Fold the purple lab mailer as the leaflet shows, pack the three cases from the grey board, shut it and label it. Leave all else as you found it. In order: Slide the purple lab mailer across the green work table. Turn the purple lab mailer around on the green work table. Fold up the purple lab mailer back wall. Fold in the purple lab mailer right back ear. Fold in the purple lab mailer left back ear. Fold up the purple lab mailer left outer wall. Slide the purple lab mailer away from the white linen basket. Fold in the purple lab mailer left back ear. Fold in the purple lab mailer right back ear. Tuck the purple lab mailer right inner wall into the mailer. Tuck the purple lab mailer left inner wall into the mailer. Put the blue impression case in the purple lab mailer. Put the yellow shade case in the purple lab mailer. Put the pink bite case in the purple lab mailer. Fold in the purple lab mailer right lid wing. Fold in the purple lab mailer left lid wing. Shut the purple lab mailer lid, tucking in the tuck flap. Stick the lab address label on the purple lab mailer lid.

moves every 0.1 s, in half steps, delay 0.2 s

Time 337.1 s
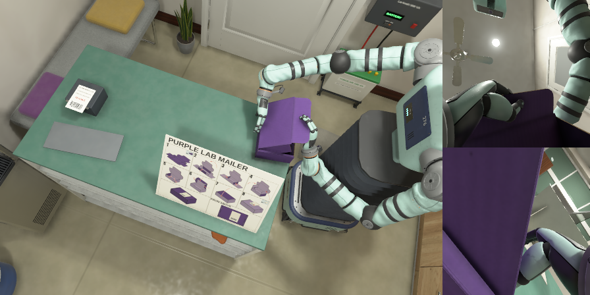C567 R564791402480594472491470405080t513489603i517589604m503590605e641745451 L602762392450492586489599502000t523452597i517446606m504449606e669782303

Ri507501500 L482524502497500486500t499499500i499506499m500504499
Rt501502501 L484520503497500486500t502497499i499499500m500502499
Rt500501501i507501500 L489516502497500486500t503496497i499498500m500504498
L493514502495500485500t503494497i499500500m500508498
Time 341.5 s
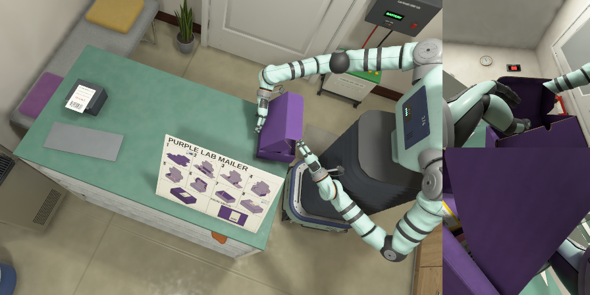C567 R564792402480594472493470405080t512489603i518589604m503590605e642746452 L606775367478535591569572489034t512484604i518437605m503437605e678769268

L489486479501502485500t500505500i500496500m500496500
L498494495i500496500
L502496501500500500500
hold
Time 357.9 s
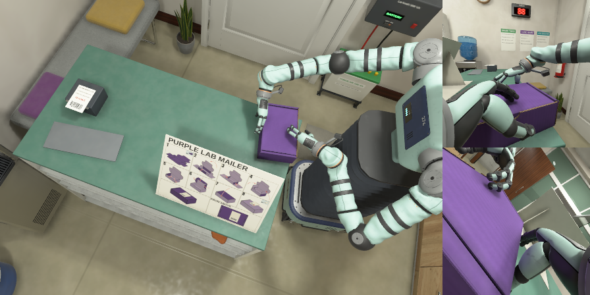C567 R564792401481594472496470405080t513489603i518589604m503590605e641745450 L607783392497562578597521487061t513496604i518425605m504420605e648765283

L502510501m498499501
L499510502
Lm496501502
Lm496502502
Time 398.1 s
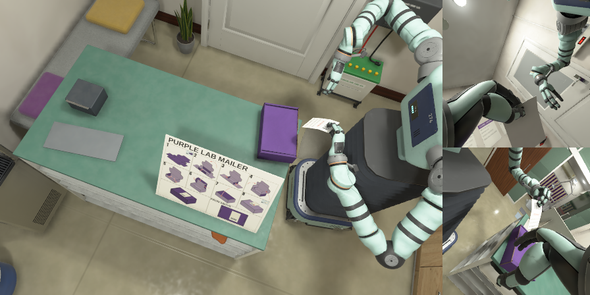C567 R632757431490600501469498405060t513503604i518575605m503575605e688721507 L622745377489547587506588453000t513464604i517454604m504456605e666759268

hold
hold
hold
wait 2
R458496498499496502500t500501500i500499500 L487508512507486498500
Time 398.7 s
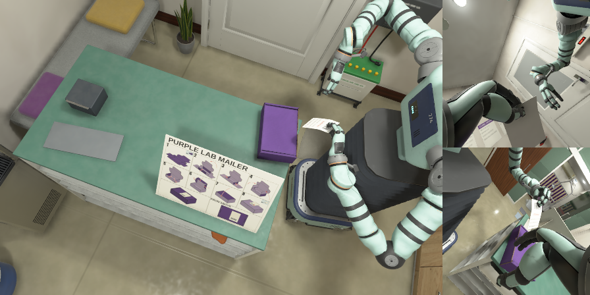C567 R632757431490600501469498405060t513503604i518575605m503575605e688721507 L622745376489547587506588453000t513464604i517454604m504456605e666759268

R421496495499492502500t500508500i500495500m500498500 L473518522511476498500
R443498494499494502500t500503500i500497500 L479512516507482498500
R480498497t500507500i500495500m500497500
Rt501517498i500488499m500493499 L504496499
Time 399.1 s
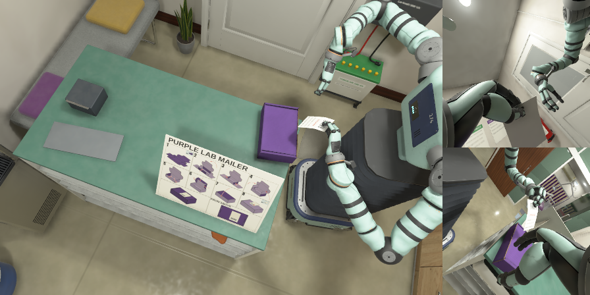C567 R620757430490599500473497404053t513507604i518572605m503574605e680724503 L618747380479543588512590459000t513464604i517454604m504456605e668764272

R498496499t500502500i500497500m500497500 L502498501502498501500
R460496498501494503500t500501500i500499500 L488508510507486498500
R425496496501490503500t499493501i500504501m500500501 L475518523511476498500
R442498496m500499500 L479514516507484498500
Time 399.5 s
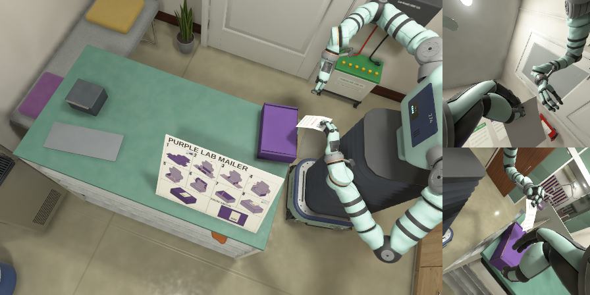C567 R616757430488599500475497403042t513513604i518567605m503570605e677725502 L617748381475541588515591462000t513464604i517454604m504456605e669766275

R480498497
Rt500499500 L503496499500498500500
R507494498499500502500t500501500
Rt500501500i500499500m500499500
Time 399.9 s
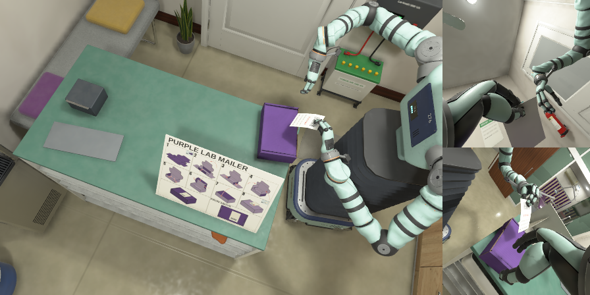C567 R608757429488599500477497403046t512510605i518569606m504569605e671726498 L613750383469538587518592466000t513464604i517454604m504456605e671769278

R494498500t500503500i500497500m500497500 L499500502502498501500
R454498498499496502500t500504500m500499500 L484510514507488498500
R423498496499492502500t501514498i500491499m500495499 L473516522510478497500
R446498496501494503500t500503500i500497500m500499500 L479512516507482498500
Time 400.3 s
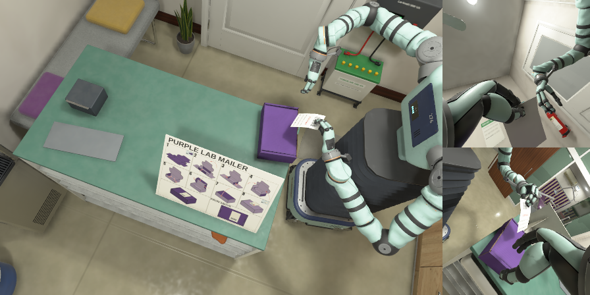C567 R604757429487599499479497402042t513512605i518567606m504567605e668727496 L612751384466536587520593469000t513464604i517454604m504456605e672772282

R484496496501498503500t500498500i500501500m500498500
Ri500503500
Rt500497500i500501500m500499500
hold
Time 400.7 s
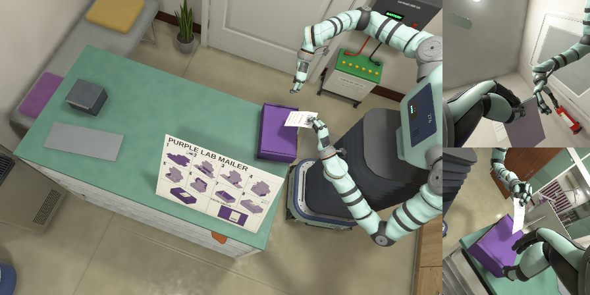C567 R597757428487599499481497402038t513514605i518565606m504565605e663727492 L609753386459534585523594474000t513464604i517454604m504456605e675776287

R494498500t500503500i500497500m500498500 L497498501502498501500
R454498498500496500500t500504500m500499500 L483508513507486498500
R425498496499492502500t501513498i500492499m500496500 L472516524510476497500
R446498496t500502500i500498500m500499500 L481512517507484498500
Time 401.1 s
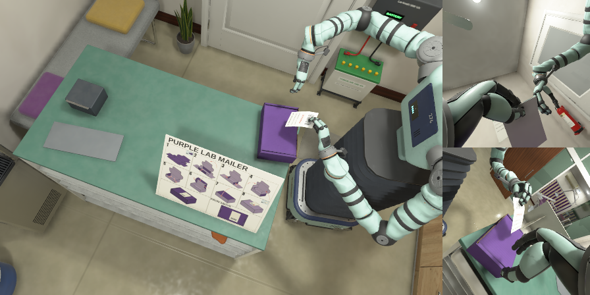C567 R593757428487599499483496402035t513516605i518563606m504564605e660727490 L607754388455532584524594477000t513464604i517454604m504456605e677778291

R484496496501498503500t500499500i500501500m500498500 L496502505503494499500
Ri500503500
Rt500498500i500501500m500499500
hold
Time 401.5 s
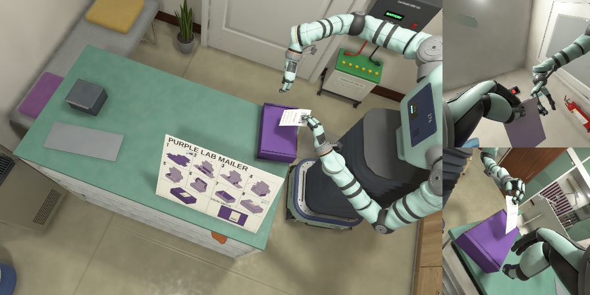C567 R586757428486599498485496401031t513518604i518561605m504562605e656727485 L604755390449530581527595482000t513464604i517454604m504456605e681781299

R500498500 L500500500502498501500
L484512514506488500500
L470528525511476498500
L466544528511474498500
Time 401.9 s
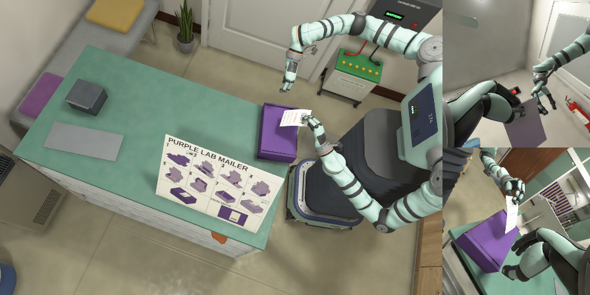C567 R585757428486599498485496401030t513518604i518561605m504561605e656727485 L603757391446528580527595485000t513464604i517454604m504456605e684783305

L472552524510478497500
L483542513505486498500e522494568
L491528501e500498517
R500498489 L496522494e497498503
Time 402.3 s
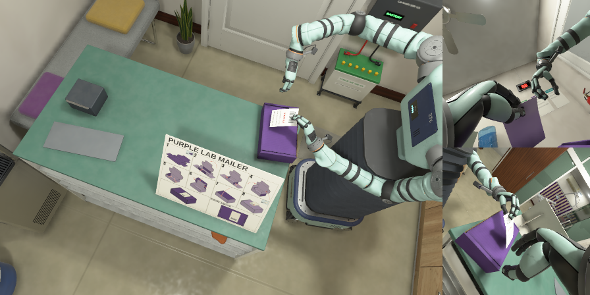C567 R586757428486599498485496401030t513518604i518561605m504561605e656727485 L596768396435523572530595496000t513464604i517454604m504456605e695784330

R498502482 L499520496e497498501
R493508468 L507520498e502500501
R486516450 L511518500e505502498
R482518443 L511518498e506502496
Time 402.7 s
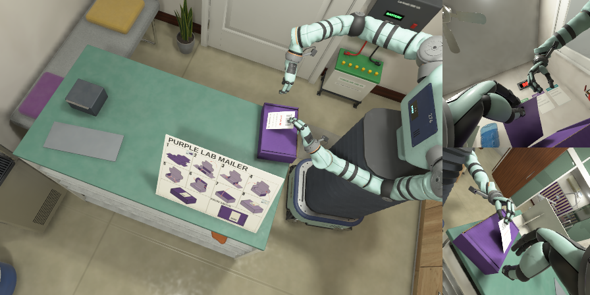C567 R585758424486599498486496401030t513518604i518561605m504561605e654728483 L595772395435523572530595497000t513464604i517454604m504456605e695784331

R483518441 L512518496e508500496
R484520443 L512520496e507500498
R484522450 L512518496e505500498
R488528464 L510508497e501500496
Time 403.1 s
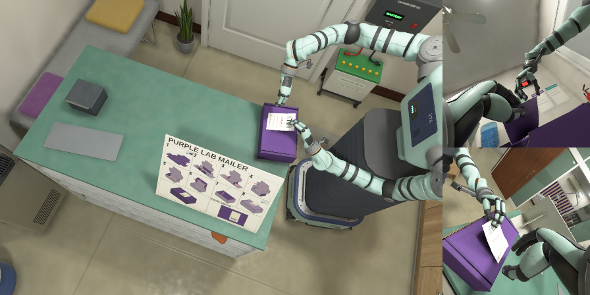C567 R580764410486599498485496401030t513518604i518561605m504561605e648730474 L598778395435524572531595497000t513464604i517454604m504456605e697784330

R491528478
R496516488
hold
hold
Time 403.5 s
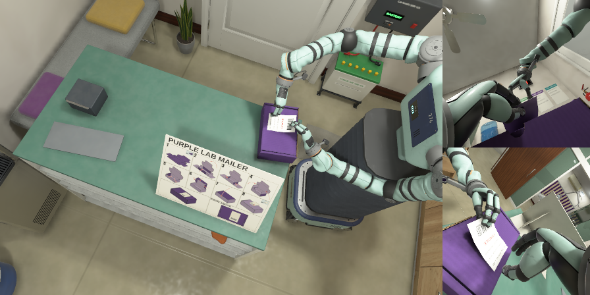C567 R578769406486599498486496401030t513518604i518561605m504561605e646733468 L599779395435524572531595496000t513464604i517454604m504456605e698784330

hold
R511524474
R518548451
R515542459499498502500 L501498498
R508528477
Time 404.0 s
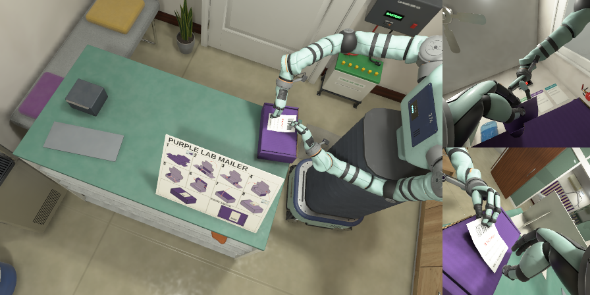C567 R579774402486599498485496401030t513518604i518561605m504561605e647736466 L599779395435524572531595496000t513464604i517454604m504456605e698784330

R505520491500500500500
R505516498
R504514499
R502512501
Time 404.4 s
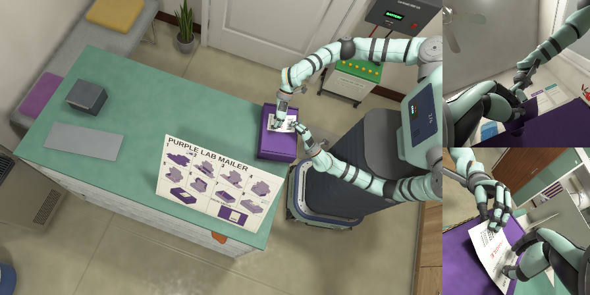C567 R581781398486599498486496401030t513518604i518561605m504561605e647740464 L599779395435524572531595496000t513464604i517454604m504456605e698784330

R502512501
hold
hold
Rt501499501
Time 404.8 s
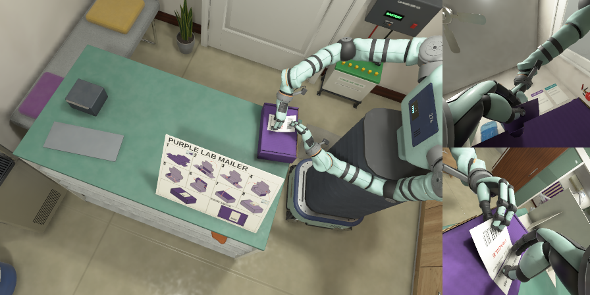C567 R581782398485599498486496401030t512518604i518561605m504561605e647740463 L599779395435524572530595496000t513464604i517454604m504456605e697784330

Lt501494498i500504499m500503498
L501496498t500498499i500501499m500501499
Rt501499501 Lt500501500i500499500m500499500
R500510500 L501494498t500501500m500499500e495502490
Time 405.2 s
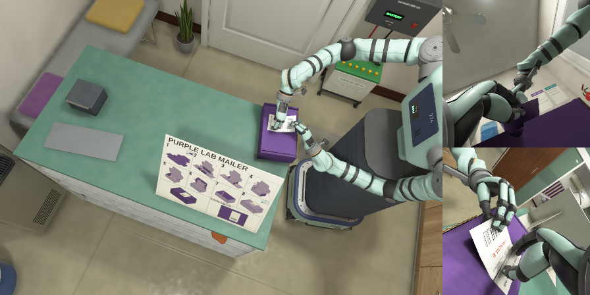C567 R581782398485599499486497401030t512518604i518561605m504561605e647740463 L599779395435524572531595496000t513464604i518454605m504455605e697784330

Rt501499501 L501494498e495504485
L501494498t500501500i500499500m500499500e495502490
Rt501499501 L501492498t500502500i500497500m500497500e497502490
L503492497t500508500i500493501m500493500e499502491
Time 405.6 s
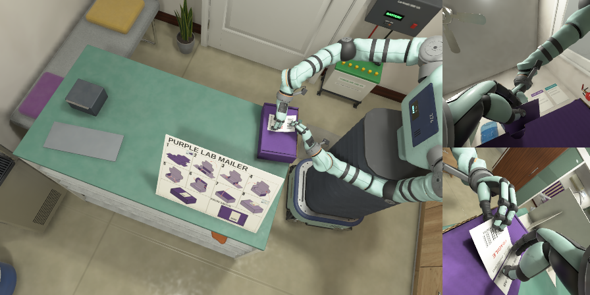C567 R581782398485599499486497401030t512518604i518561605m504561605e647740463 L599778395435524572531595496000t513466604i517454604m504454605e696785328

Rt501499501 L505494498t500505500i500497501m500497500e502502490
L516494497t500507499i500496501m500495500e509502486
L525494494t501504499i500499500e518502481
L532494493t503502499e523502478
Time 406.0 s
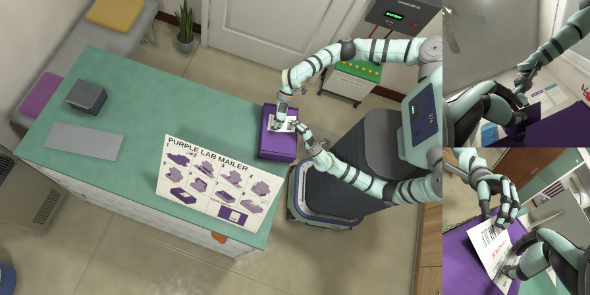C567 R581782398485599499486497401030t513518605i518561605m504561605e647740463 L600777395435524572531595496014t510476605i517448605m504449605e697785326

L536494494t504499499i500499500e525500479
Rt494496500 L539496493499500496500t506497499m499499500e530500481
Rt491494500 L541500492500500489500t507495499
Rt489493501 L550506492499500478500t508494499
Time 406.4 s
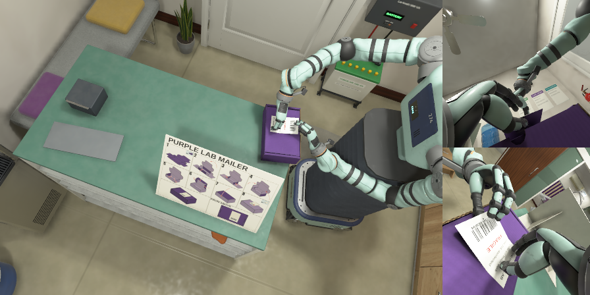C567 R581781398486599499486497401026t521522604i518561605m504561605e647740463 L605777394434524572531595496021t508481605i517447605m504447605e702785322

Rt488491501 L552508491498500471500t508494499
Rt487490501 L537504492499502480500t508495499
Lt503497499
Rt492491501 L497500501
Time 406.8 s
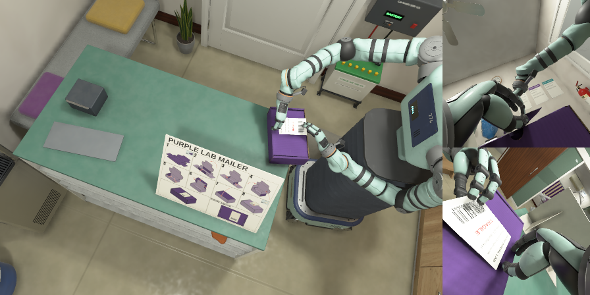C567 R582782397486599498486496401026t515522604i518561605m504561605e647740463 L615779393439535571545589495016t515475604i517447605m503446605e710785317

Rt494491501 Lt500499500
Lt499500501
Rt495490501 Lt498500501
Rt497491501 L497500503t497500501
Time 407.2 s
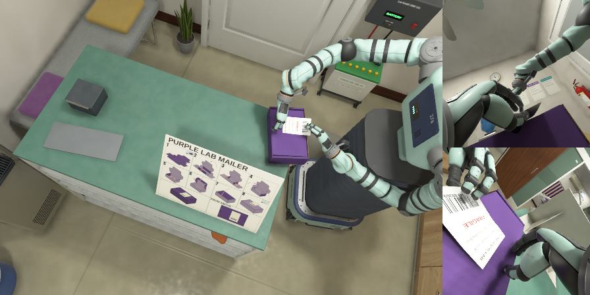C567 R582781397485599498486496401028t511520604i518561605m504561605e647740463 L616779393440535572546589495014t517473603i517447605m503446605e710785317

L494500504t497501501
Rt498491501 Lt497501501
Rt499491501
Rt500491501 Lt498501500
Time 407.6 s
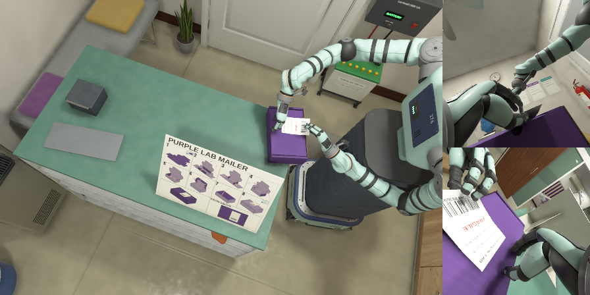C567 R581782397485599499486496401030t510518604i518561605m504561605e647740463 L615779393440535572546589495015t514474605i517447605m503446605e709785318

hold
Rt500491500
Rt501491500 Lt500498500i500505500m500505500
Lt500498500
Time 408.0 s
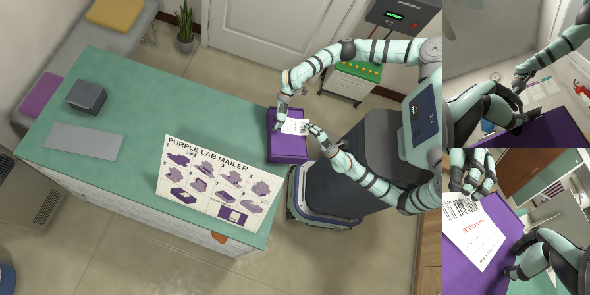C567 R581782397485599499486496401030t510518605i518561605m504561605e647740463 L615779393440535572546589495016t513475605i517447605m503446605e709785318

Rt502491501 Lt500499500i500505500m500505500
Rt502499501i500498500 Li500506500m500505500
Rt502506500i500495499m500498500 Li500505500m500505500
Rt503511498i500492498m500496499 Li500506500m500505500
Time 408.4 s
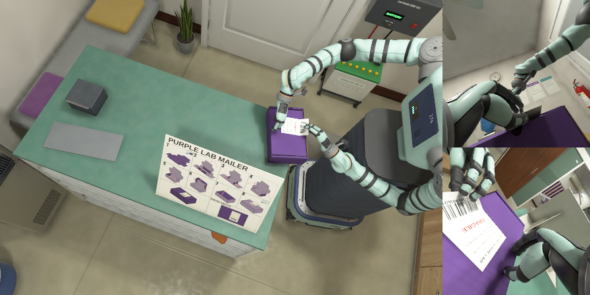C567 R581782397485599498486496401030t511518604i518561605m504561605e647740463 L615779393440535572546589495010t513474605i517452605m503451605e709785318

Lt500497499i500502499m500500499
Rt502497501i500504501m500501501 Lt501493498i500503498m500500499
Rt502495502 Lt501489497i500504497m501501498
Rt502493502m500503501 Lt501489497i500506498m501503499
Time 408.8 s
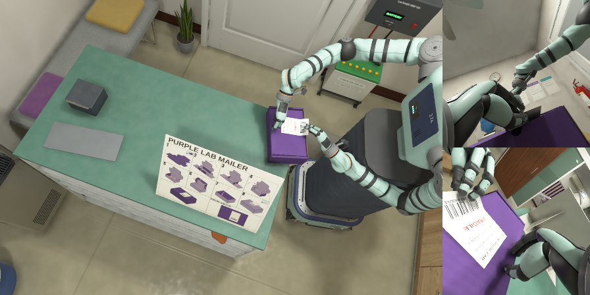C567 R581782398485599499486497401021t512523603i518554604m504558604e647740463 L615779394440536572546589495003t512471604i517458605m503455605e709785317

Ri500504501m500501500
Rt502494501 Li499506498
Rt503494501 Li499506497m500502499
Lm500502499
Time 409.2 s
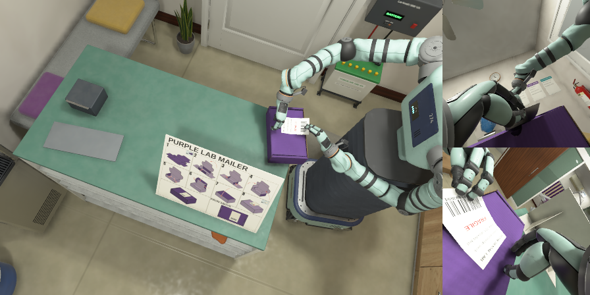C567 R581782398485599499486496401028t511520604i518560605m504561605e647740463 L615779393440535572546589495000t513467603i518459605m504456604e709785318

hold
Rt504493502 L501498496
hold
L501498496
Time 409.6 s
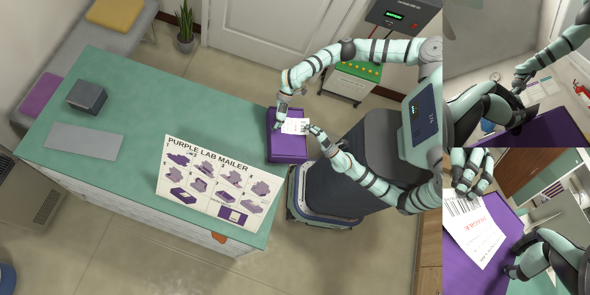C567 R581782398485599498486496401028t511520604i518560606m504561605e647740463 L615779393440535572546589495000t513467603i518459604m504457604e710785317

Rt504492501
Ri500499500
L501496496
Rt504491501 L499492497
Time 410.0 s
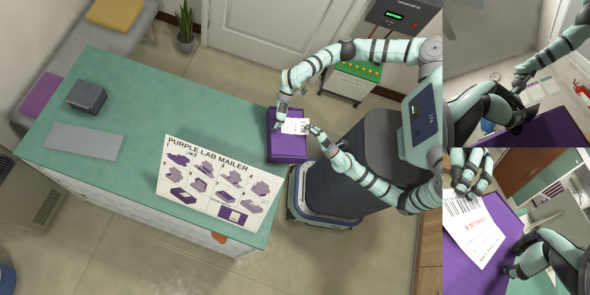C567 R581781398485599498486496401028t512520605i518561606m504561605e647740463 L615780393440535572546589495000t513468603i518459604m504457604e710785317

L497488497499498502500
Rt505491501 L497488497
L496490499499498502500
Rt505491501 L494488498
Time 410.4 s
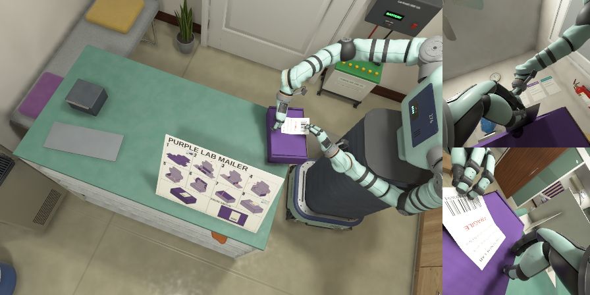C567 R581781397485599499486496401028t512519604i518560606m504561605e647740463 L614778393439535571546589495000t514468604i518459604m504457604e709785318

L494488498501498503500
Rt505491501 L496488501
L497488503499500502500
L497488503499500502500
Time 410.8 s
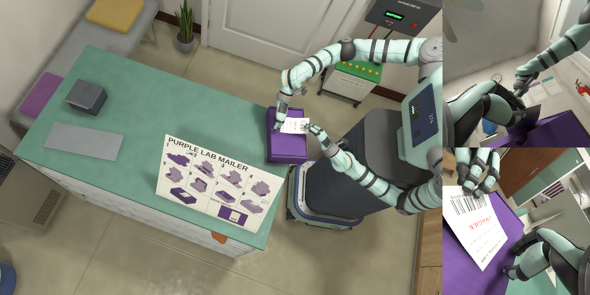C567 R581781397485599499486497401030t512518604i518560606m504561605e647740463 L613776393438534570544590496000t513467603i518459604m504457604e709785318

L495488502499498502500
Rt506491501 L495488502501498503500
L495488502501498503500
L496488501
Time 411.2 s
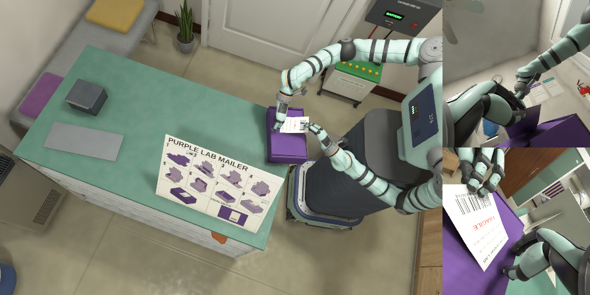C567 R581781397485599499486497401029t512518604i518560606m504561605e647740463 L612774393436533570543590497000t513467603i518459604m504457604e708785319

L496488501499498502500
L497488503501498504500
L497488503501498504500
L497490503501498504500
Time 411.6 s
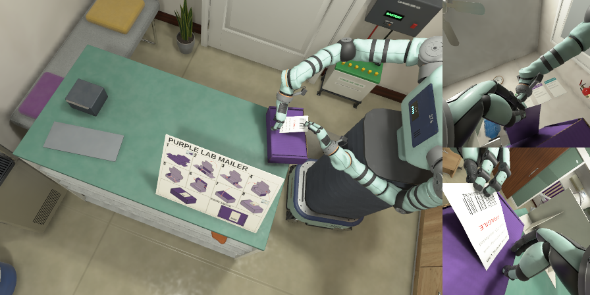C567 R581781397485599499486497401030t513518604i518560606m504561605e647740463 L611772393435532569541591497000t513467603i518459604m504457604e707785320

L497488501500496506500
L499488502500496506500
L499488504500496506500
L497488503500496506500
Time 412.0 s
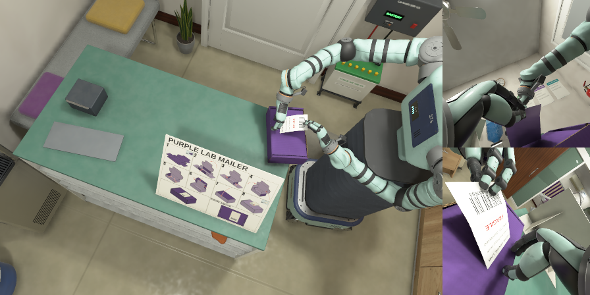C567 R581781397485599499486497401030t513518604i518560606m504561605e647740463 L610769393432529568538593498000t513467603i518459604m504457604e708785323

L497488501501498504500
L497488501501498504500e497500501
L497488501500496506500e496500505
L499488504500496506500
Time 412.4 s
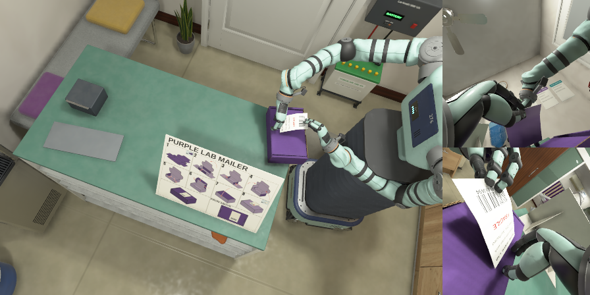C567 R581781397485599499486497401030t513518604i518560606m504561605e647740463 L609767393430526566534594499000t513467603i518459604m504457604e707785324

L499490502
hold
hold
hold
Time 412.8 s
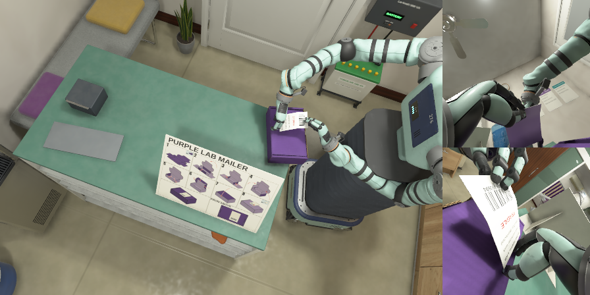C567 R581781397485599499486497401029t513518604i518560606m504561605e647740463 L609765393428524565531595500000t513467603i518459604m504457604e707785325

hold
L501498503
L501498504
hold
